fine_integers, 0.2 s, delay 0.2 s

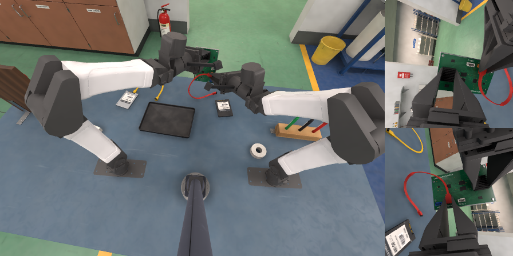R 415 -40 1016, 81 50 -30, 36 -3 93, 13. L 446 -17 1082, 85 -42 -32, -34 3 -94, 29. Camera -94 4 1478, 49 3 -87, 7 -100 0
41531,-4048,101607,12823,18067,14939,1294,44622,-1700,108188,-12630,17804,-13721,2948

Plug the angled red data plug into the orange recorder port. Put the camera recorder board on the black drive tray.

41605,-4010,101348,11255,17339,15324,293,44676,-1644,108193,-12653,17760,-13691,1935
